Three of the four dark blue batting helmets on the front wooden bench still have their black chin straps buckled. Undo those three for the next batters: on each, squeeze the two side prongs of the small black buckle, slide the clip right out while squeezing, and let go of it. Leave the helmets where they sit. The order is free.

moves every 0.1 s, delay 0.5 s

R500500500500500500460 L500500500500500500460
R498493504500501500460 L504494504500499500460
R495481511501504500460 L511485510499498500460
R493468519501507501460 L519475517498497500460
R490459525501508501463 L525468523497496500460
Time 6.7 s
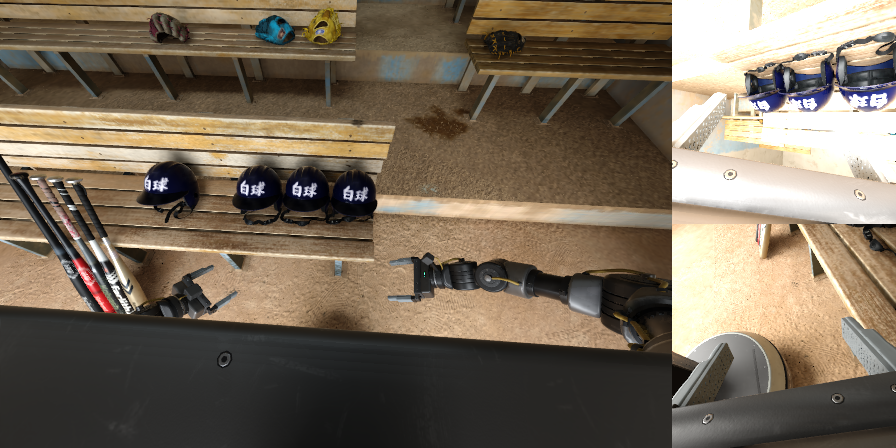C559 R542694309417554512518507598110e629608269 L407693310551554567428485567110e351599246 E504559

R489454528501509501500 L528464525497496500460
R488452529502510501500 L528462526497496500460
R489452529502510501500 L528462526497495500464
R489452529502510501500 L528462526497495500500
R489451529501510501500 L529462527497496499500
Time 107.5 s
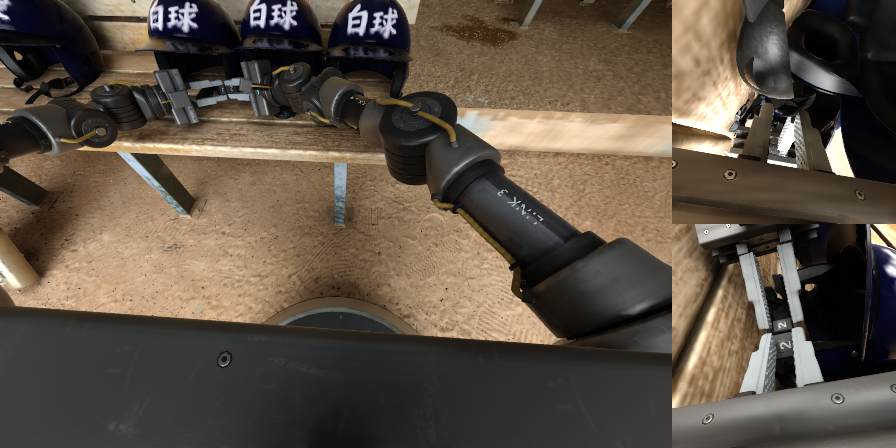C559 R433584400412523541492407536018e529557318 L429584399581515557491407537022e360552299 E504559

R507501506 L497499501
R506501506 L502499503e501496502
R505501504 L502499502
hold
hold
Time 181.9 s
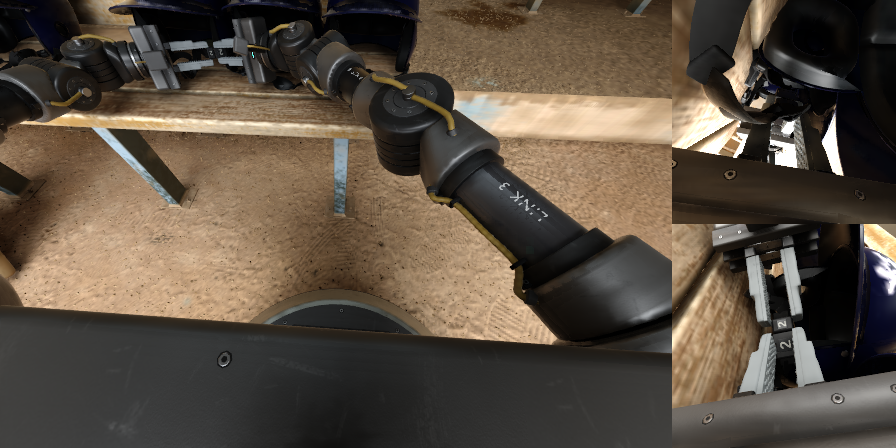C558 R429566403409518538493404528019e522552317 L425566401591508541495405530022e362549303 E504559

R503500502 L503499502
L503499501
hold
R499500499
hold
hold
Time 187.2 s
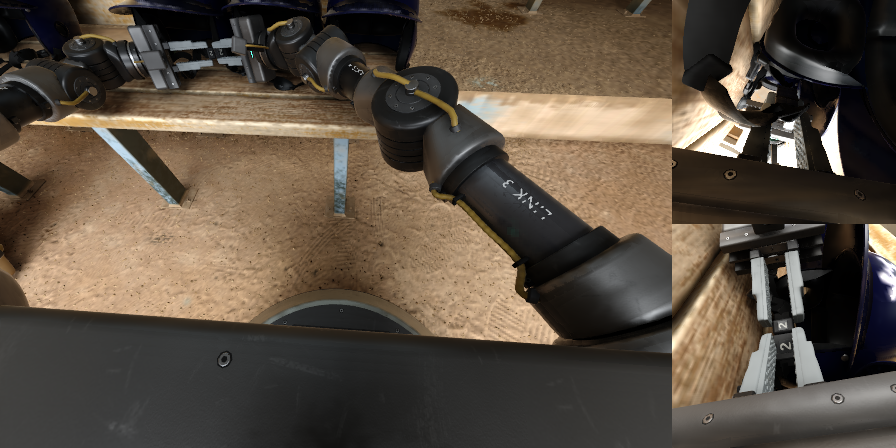C558 R429566402409520537489404526018e522550317 L426566400594506533495405531022e364551305 E504559

R507502506499503502500
R507501506498505506500
R508501506496505507500 L492498499
R508500506496505507500
hold
hold
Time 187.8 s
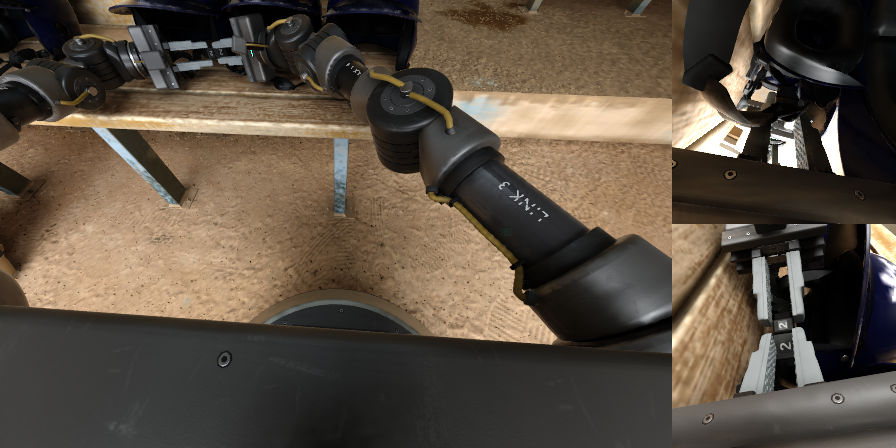C558 R429566402409520537490404527018e522550317 L425566400594506533495405531022e364551305 E504559

R507501506501501497500
R507502506502500494500
R507502506502501494500
hold
hold
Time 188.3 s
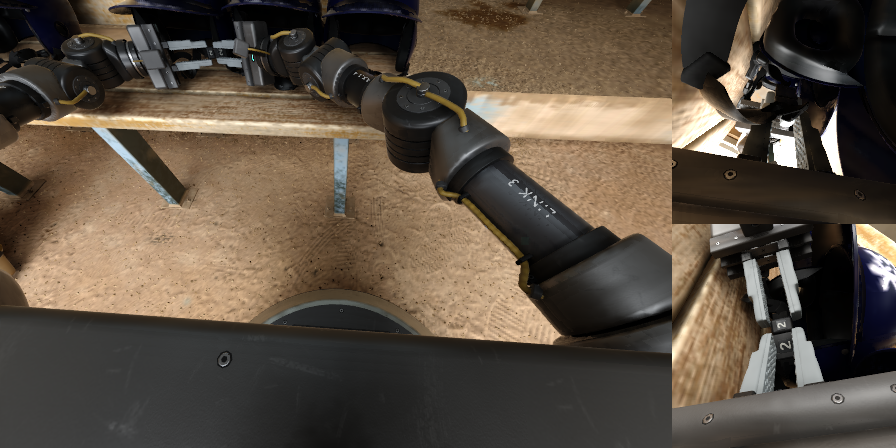C558 R429566402409513539500405531018e526552319 L425565399594506533495405531022e364551305 E504559

R508502506502501495500
R508502506503500493500 L492498499
R507502506501502497500
R506501506498504503500
R507501506496505507500
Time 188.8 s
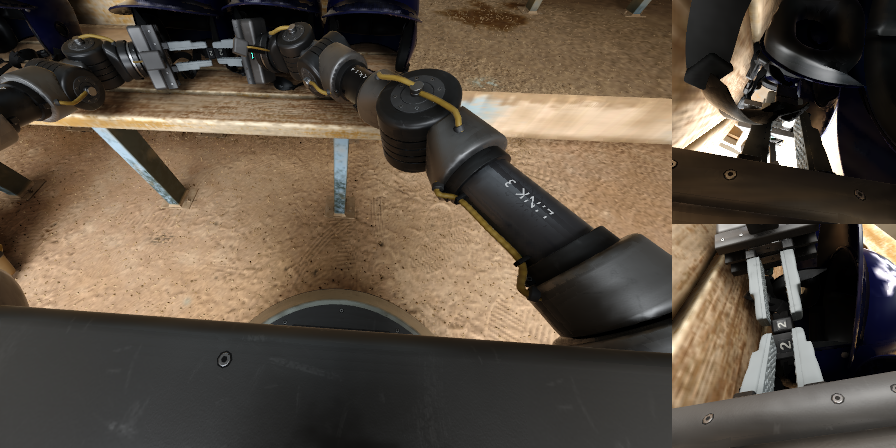C558 R429566402409517538494404529018e524551318 L425566399594506533495405531022e364551305 E504559

R507501506496504506500
R507501506499502501500 L492499499
R507501506502501496500
R507501506502501495500
hold
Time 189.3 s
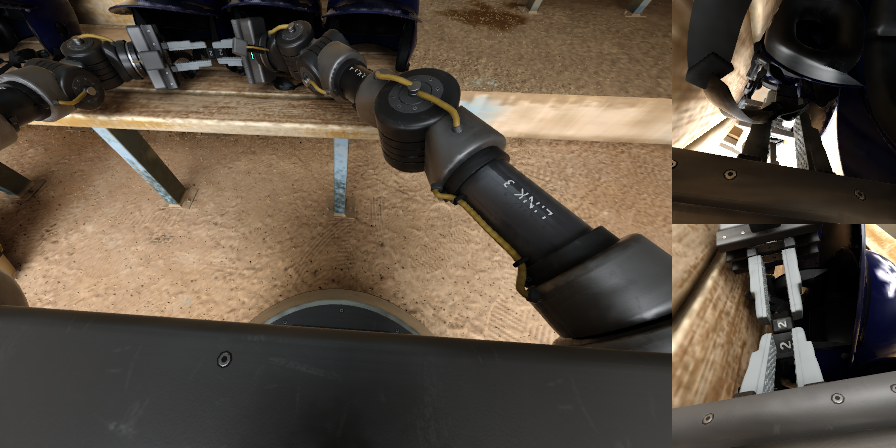C558 R429566402409517538494404528018e524551318 L425565399594506533495405531022e364551305 E504559

hold
L492498499
L491498499
hold
hold
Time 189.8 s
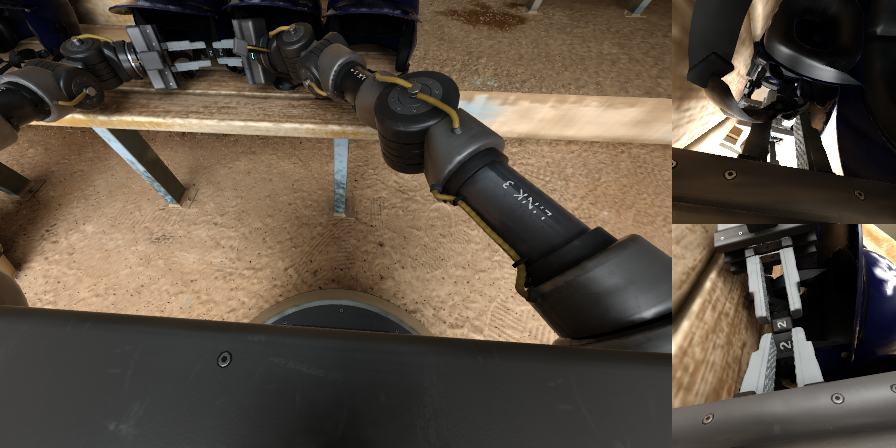C558 R429566402409516538495404529018e524551318 L425565399594506533495405531022e364551305 E504559

hold
R508502506500502499504
hold
hold
hold
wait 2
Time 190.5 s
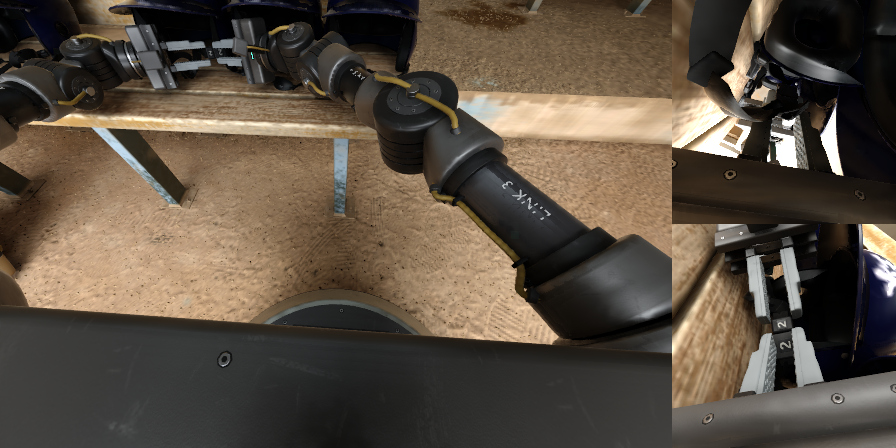C558 R429566402409516538495404529018e523551318 L425565399594506533495405531022e364551305 E504559

hold
R508501506500503499506
hold
L492498499
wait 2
R507501506500502499490 L496499501
R506501505 L499499502
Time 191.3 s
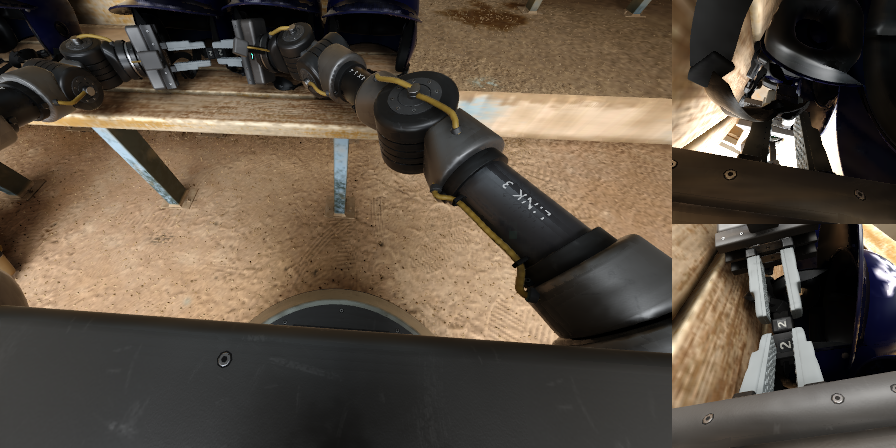C558 R429566402409516538495404529019e524551318 L424565399594506533495405531022e364551305 E504559

R505501503 L501499502
R503500501 L502499502
R502500501500501499500
L500499501
hold
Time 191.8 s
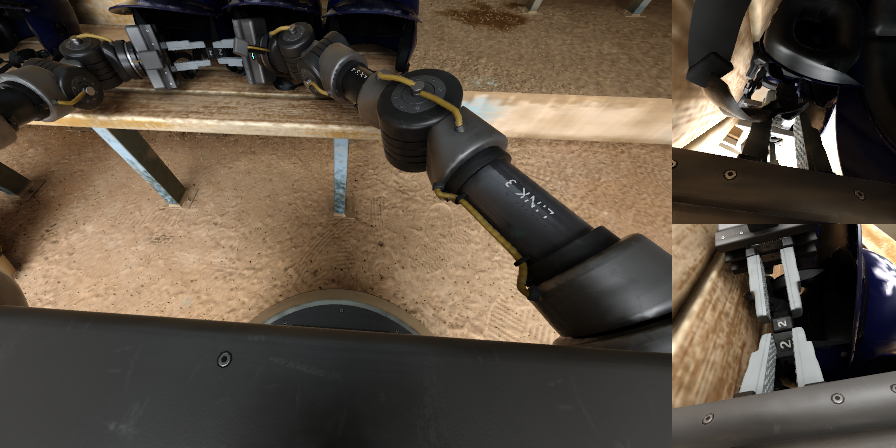C558 R429566402409516538495404529018e525551318 L425565400594506533495405531022e364551305 E504559

hold
hold
L500499500500499500510
L500499500500499500507
hold
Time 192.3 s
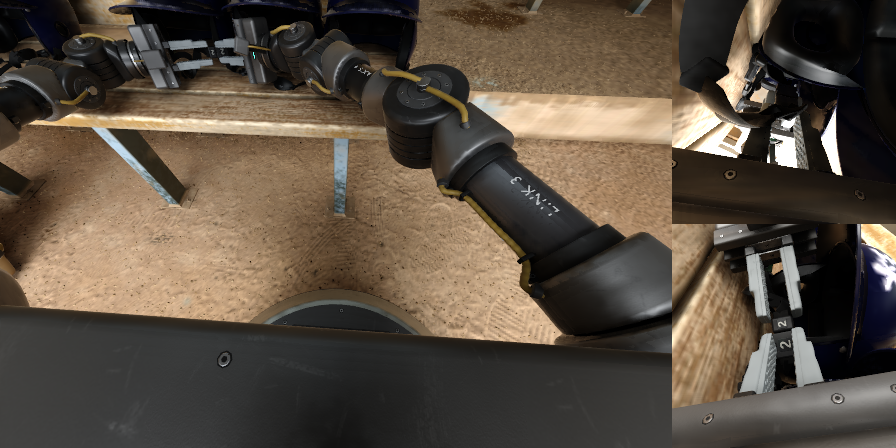C558 R430566403410517540495404529018e526550319 L425565400594506534495405531022e365551305 E504559

hold
L500501500
hold
L501500501500497501500
L503500503500491503500
L503500504500486504500
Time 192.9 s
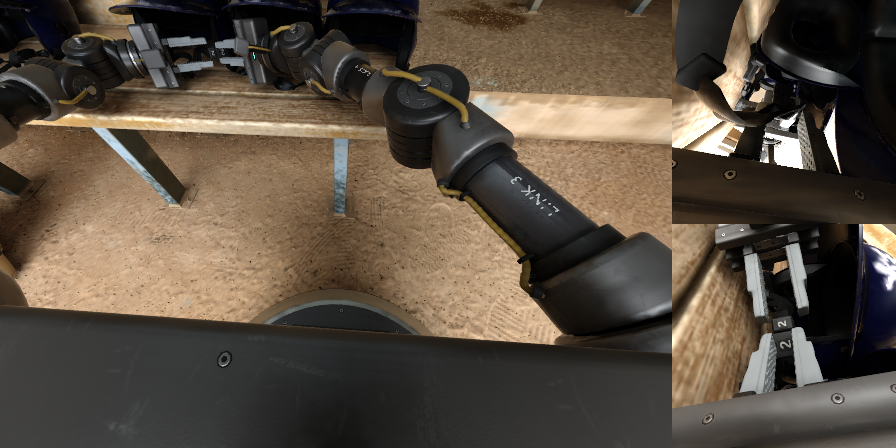C558 R430567403410517540494404529018e526550319 L425565400594506535495405530029e364551305 E504559

L504501504500484505500
L503502503499487504500
hold
L500500501500498501500
hold
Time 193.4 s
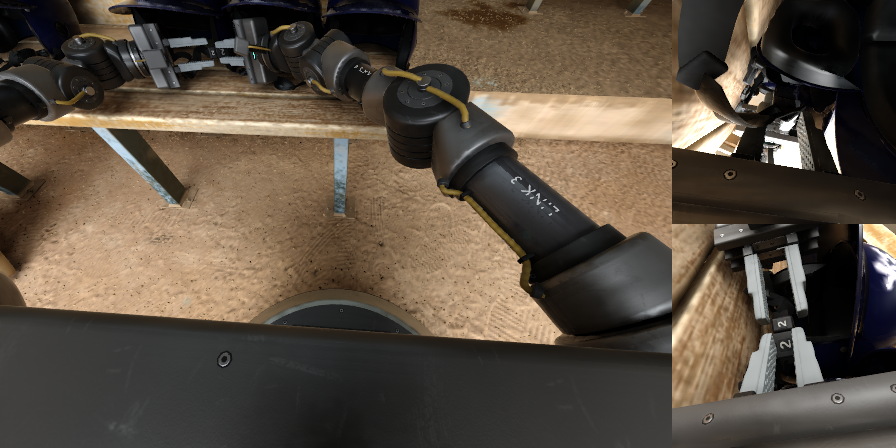C558 R430566403410517540494404529018e526550319 L426565401591507540494405530029e363549303 E504559

hold
hold
L500500499500500500471
L500501499
L500501499
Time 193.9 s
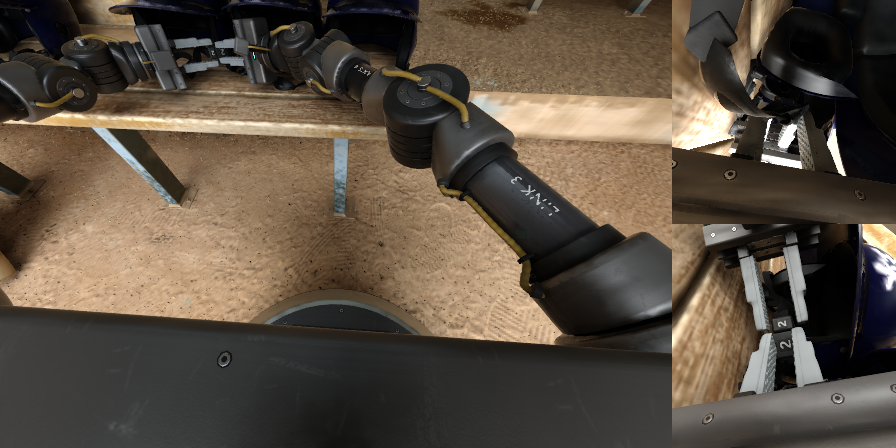C558 R430566403410517540494404529018e526550319 L427566402583512555494405530029e359545299 E504559

hold
hold
hold
hold
R500500500500500500510
R500500500500500500508
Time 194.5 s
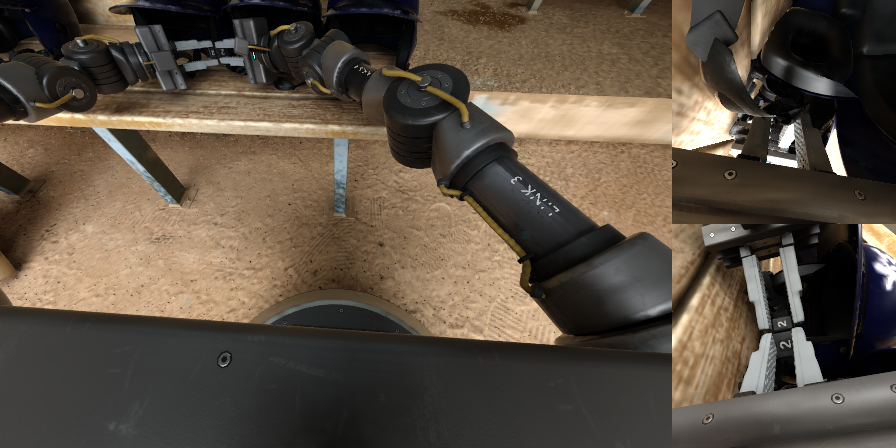C558 R430566403410517539494404529018e526550319 L427566402582512555494405530022e359545299 E504559

hold
hold
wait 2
L500499500500504499500
R498500499 L500499501500509497500
L499500502500510497500
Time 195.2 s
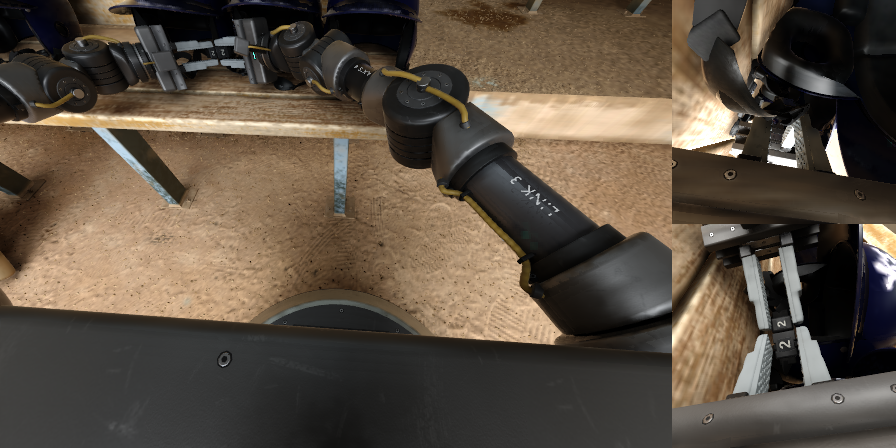C558 R430566403410517539494404529026e526550319 L427566402583512555494405530022e359545299 E504559

R498500500 L499501501501506498500
hold
R500499500
R501499500
hold
hold
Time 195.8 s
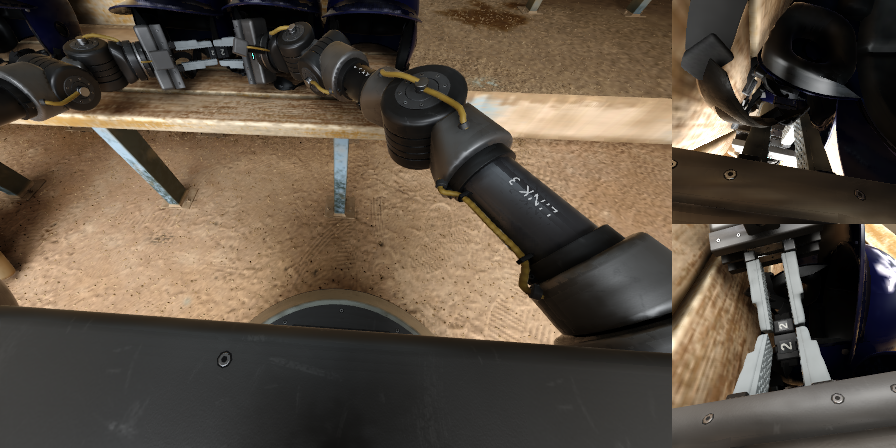C558 R430567403410518539494404529026e525550319 L427566402588510546495405530022e362548303 E504559

R501499498 L501498497
R501499496 L502498495
R502499496 L501498496
hold
hold
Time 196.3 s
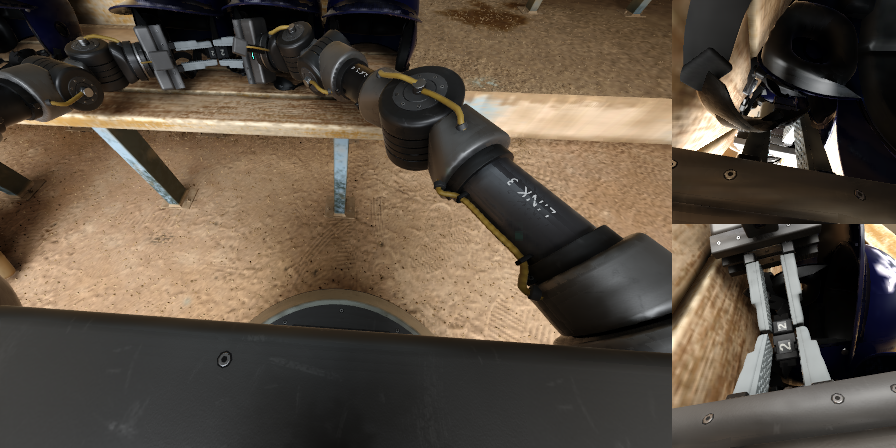C558 R430566403410517539494404529026e525550319 L427567402589509546495405530022e362548303 E504559

hold
R500499500
hold
hold
L502498500
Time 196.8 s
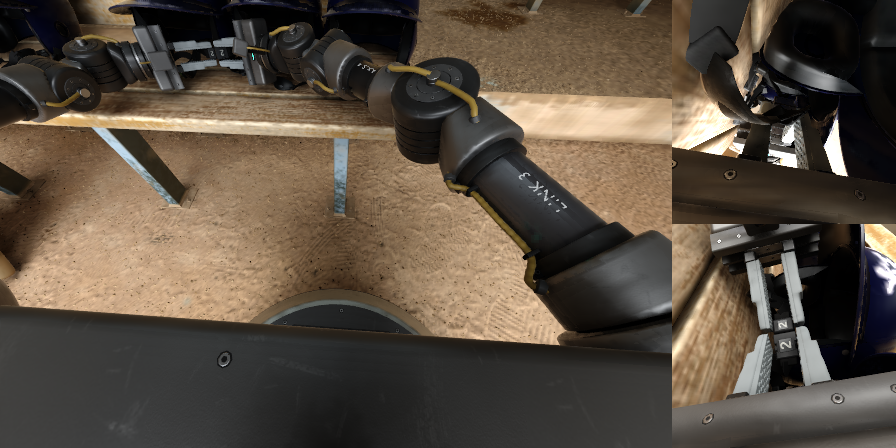C558 R430566402410517540494404529026e529549320 L427566401588509546495405530022e361548301 E504559

hold
hold
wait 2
R500499500
hold
hold
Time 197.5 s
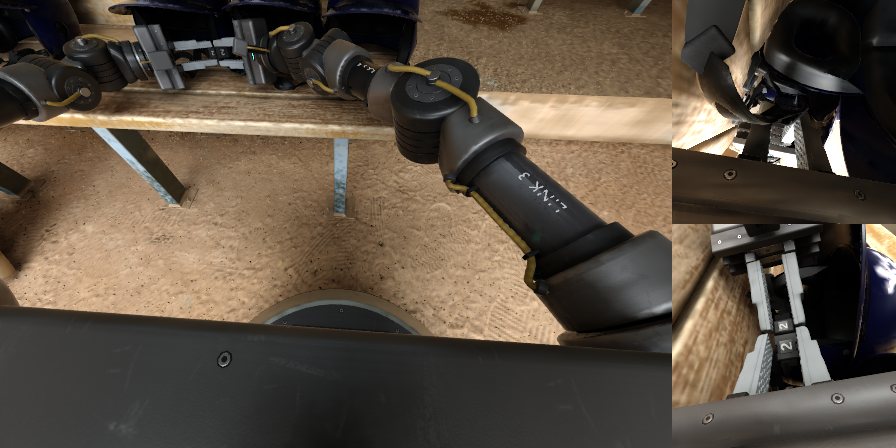C558 R430566402410517539494404529026e529549320 L427566401588510546495405530022e361547302 E504559

hold
hold
R501499500
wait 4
R501499500500500500474
hold
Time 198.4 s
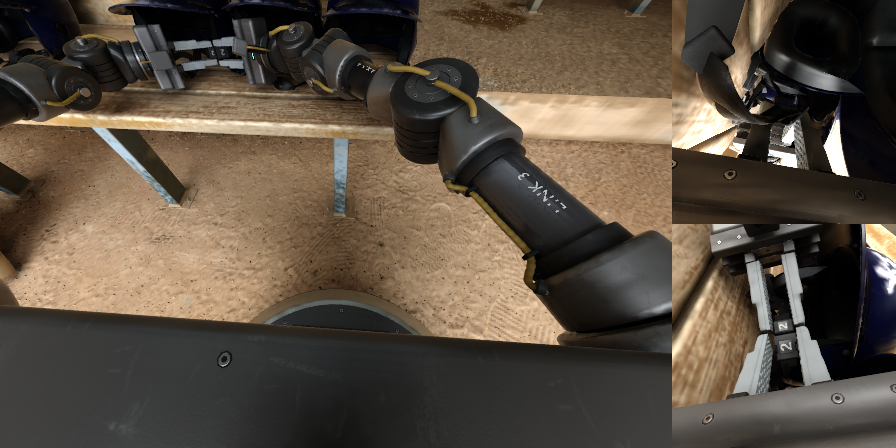C558 R430566402410518539494404529026e529549320 L427566401588509546495405530022e361547302 E504559

hold
hold
hold
hold
hold
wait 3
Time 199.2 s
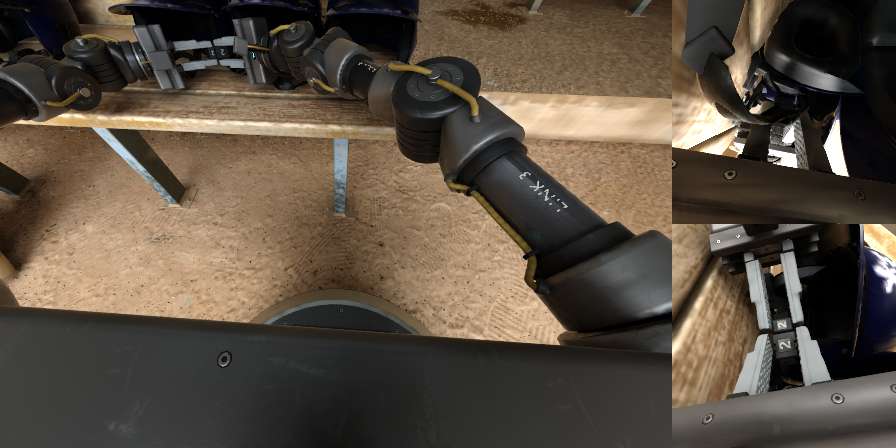C558 R430566402410518539494404529026e529549320 L427566401588509546495405530022e361547302 E504559

R501500500 L497499498
R503500501 L493499497
hold
L495499499
L495499499
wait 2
R504500503 L499499501
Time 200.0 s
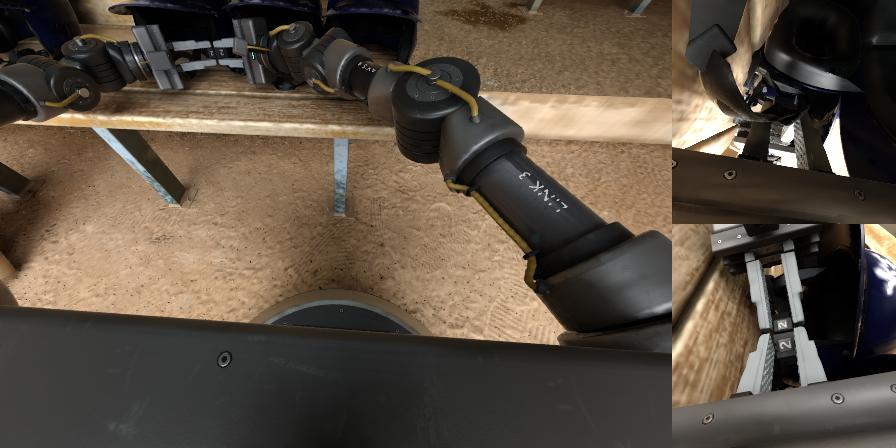C558 R430566401409517539494404529022e529549320 L427566401589509545495405530022e361547301 E504559

R503500503 L502499502
L503500501
R500499500
R500499500
hold
hold
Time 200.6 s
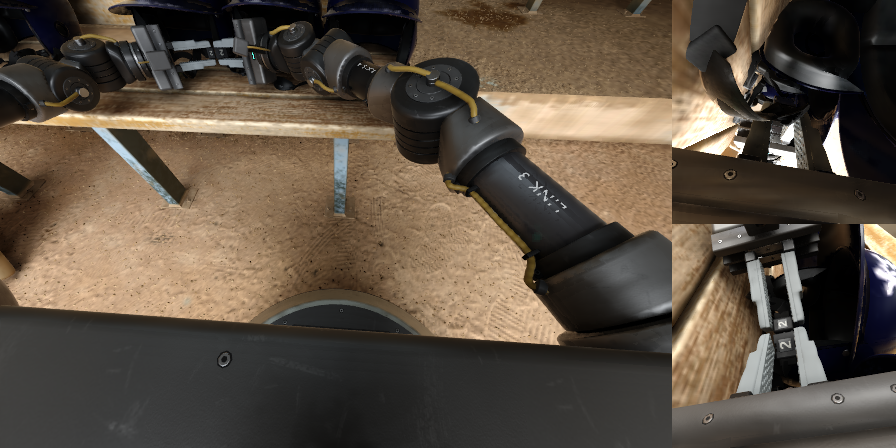C558 R430566402410517539494404529022e529549320 L427566401589509546495405530022e361548301 E504559

R500499500500500500510
R500499500500500500504
hold
R499500499
hold
hold
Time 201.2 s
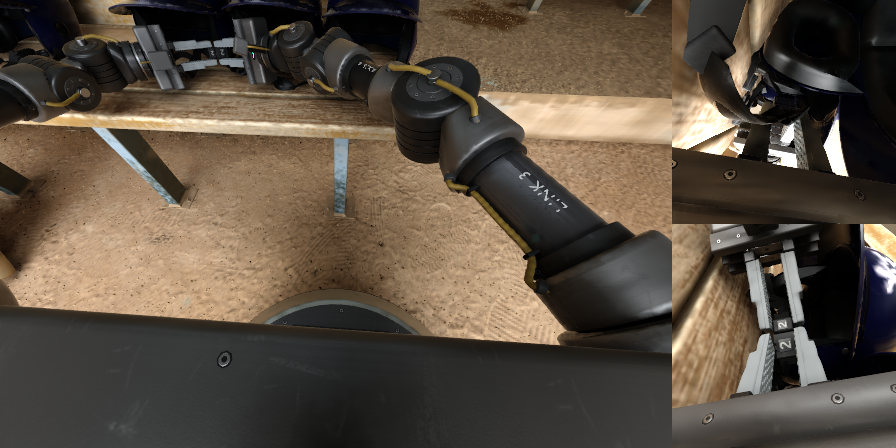C558 R430566402410518539494404529022e529549320 L427566401588509546494405530022e361548301 E504559

hold
hold
R499500500
hold
hold
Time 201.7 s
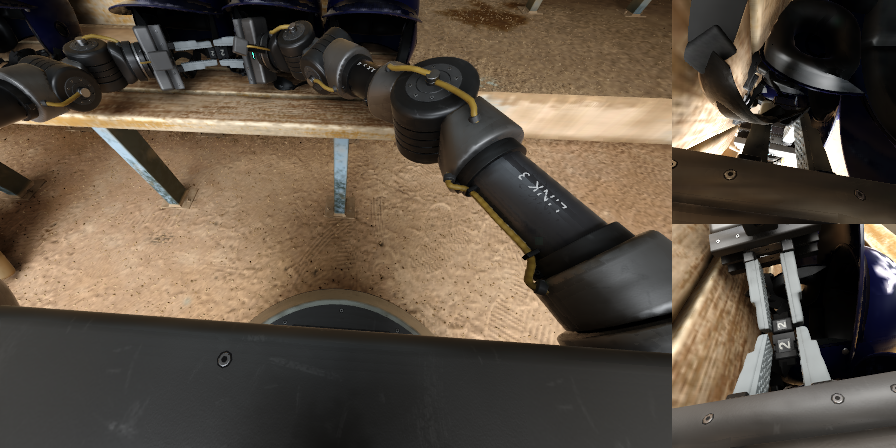C558 R430566402410518539494405529026e529549320 L427566401588509546495405530022e361548301 E504559

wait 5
R501500499
hold
hold
hold
hold
R500499500
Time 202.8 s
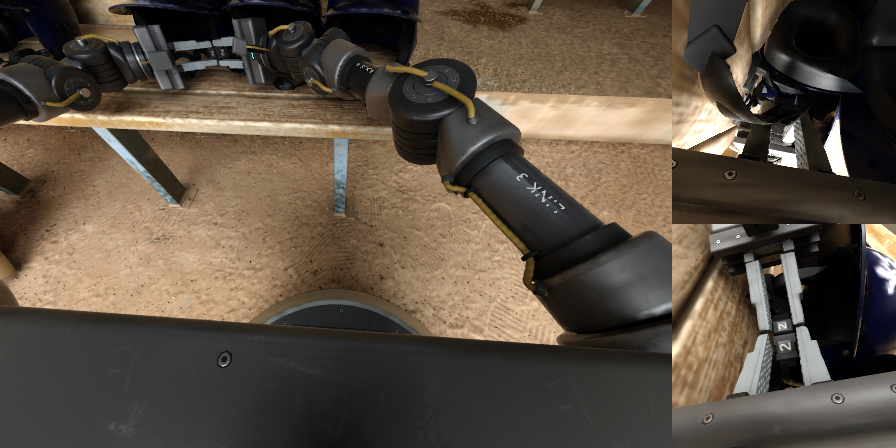C558 R430566402410518539494404529026e528549320 L427566401588509546495405530022e361548301 E504559

R500499500500500500474
hold
hold
hold
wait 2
R502500501 L491498496
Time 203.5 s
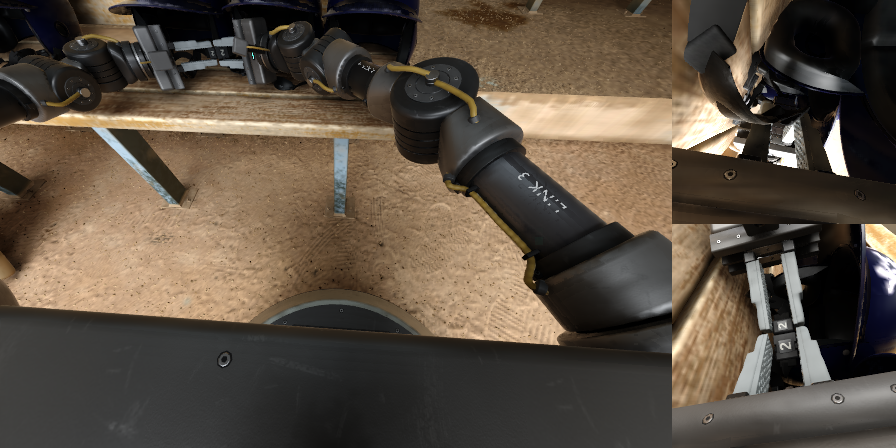C558 R430566402410518539494405529024e529549320 L427566401588509546495405530022e361548301 E504559

R504500502 L483497493
R507501504 L483497494
L487498498
hold
hold
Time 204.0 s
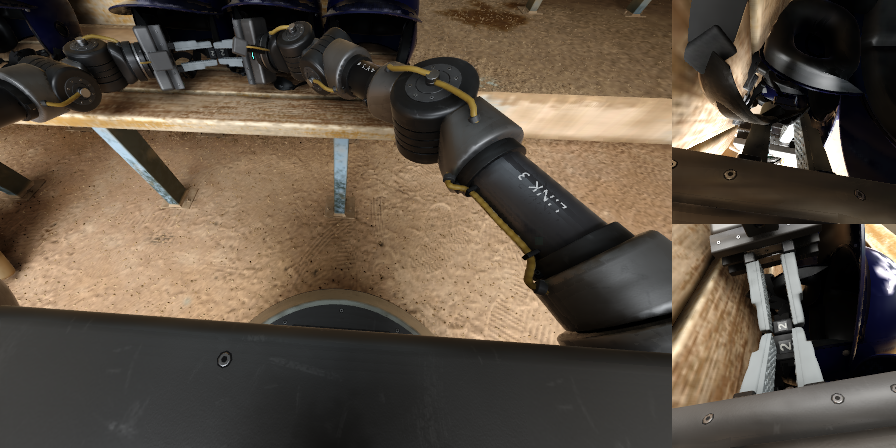C558 R430566402410518539494405529018e528549320 L427566401588509546495405530022e361548301 E504559

hold
L494498501
R510501508 L498499502
L498499502
hold
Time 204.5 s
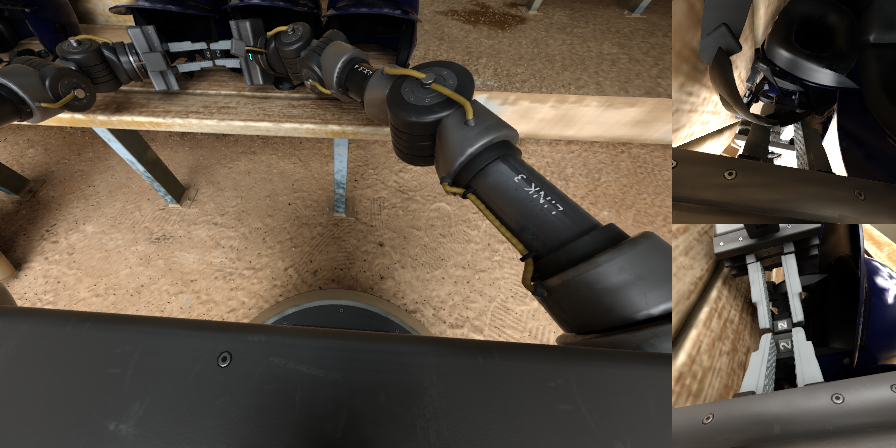C558 R428566400409517537494404529018e527549320 L425566399589509544495405530022e360548300 E504559

R506501505
hold
hold
R506501505500504499500 L493498498
R507501504500506498500 L490498497
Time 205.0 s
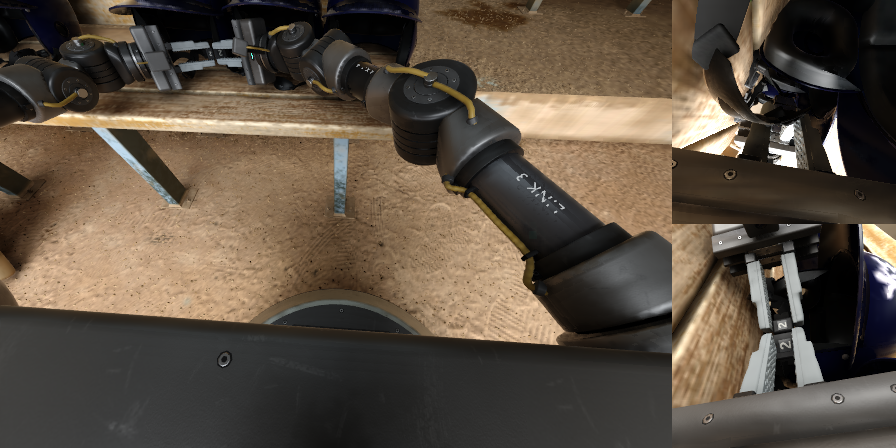C558 R429566401409517538494404529018e528549320 L426566400589509545495405530022e360548301 E504559

R508501505501508497500
R509501506501509497500 L491498499
R509501506500508497500 L491498499
R510500505500507497500
hold
hold
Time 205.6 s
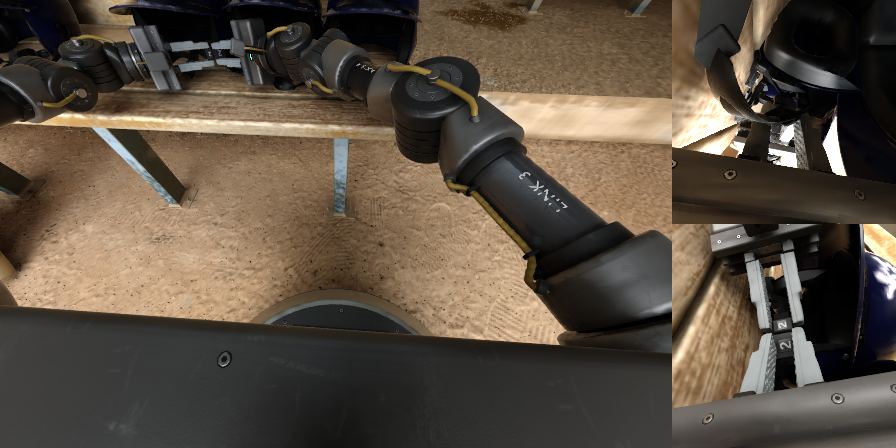C558 R429566400410518541494404529018e530547321 L426566400589509545495405530022e360548301 E504559

hold
R508501506 L495499501
R506501506 L499499503
R505501505500503499500 L501499503
R503501503 L502499502
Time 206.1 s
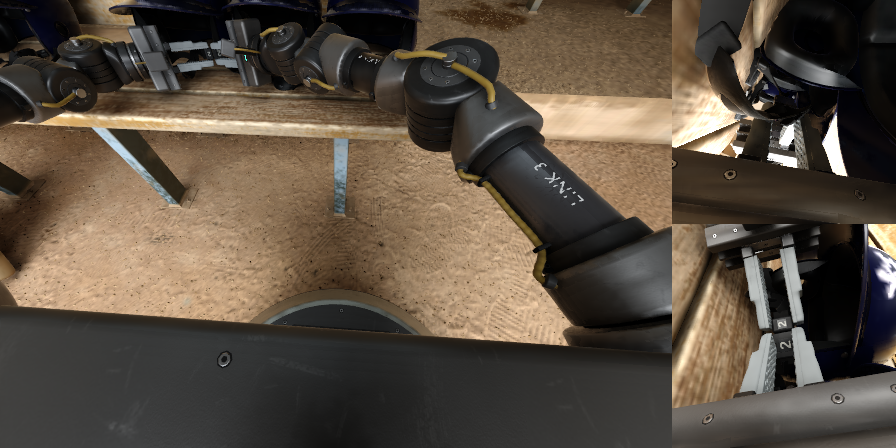C558 R429566400414520547494405529018e532544321 L426566400589509544495405530022e360548301 E504559

hold
R501500500
R500500500
hold
hold
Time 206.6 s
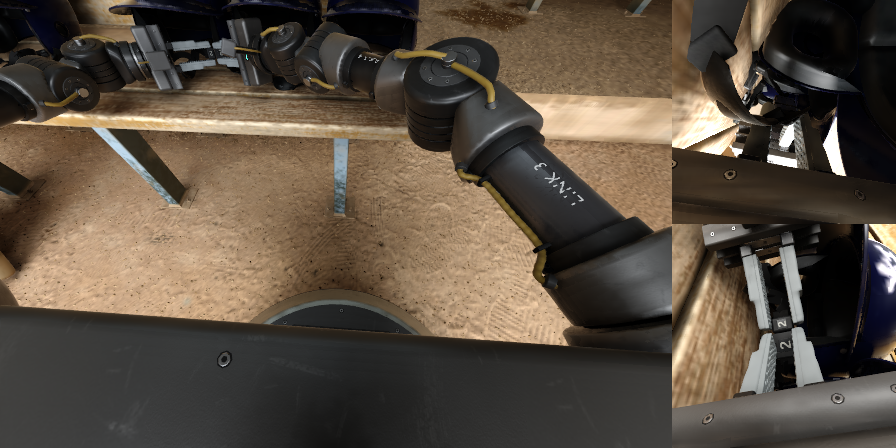C558 R430566402415520549494405529018e532544321 L427566401589509545495405530022e361548301 E504559

hold
R501500500500500500510
R501500500500500500508
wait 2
R499499500500499500500
R498499499499493503500
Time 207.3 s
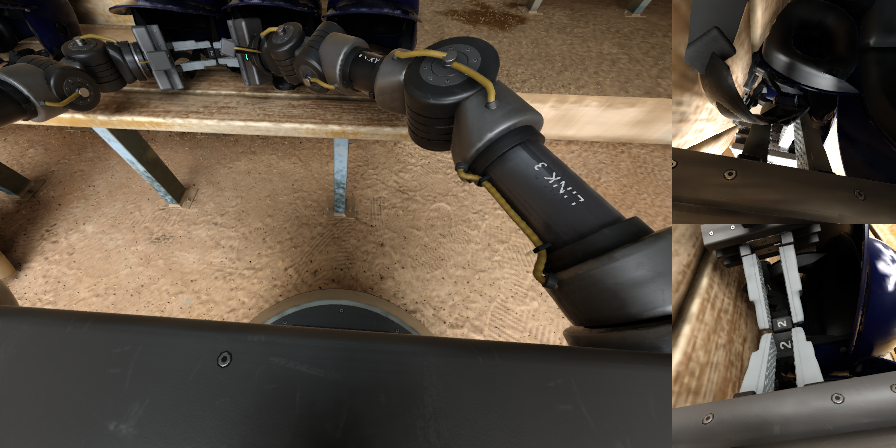C558 R430566402416520550494405529018e532544321 L427566401588509546495405530022e361548301 E504559

R498499498498488505500
R499500498499490504500
hold
hold
hold
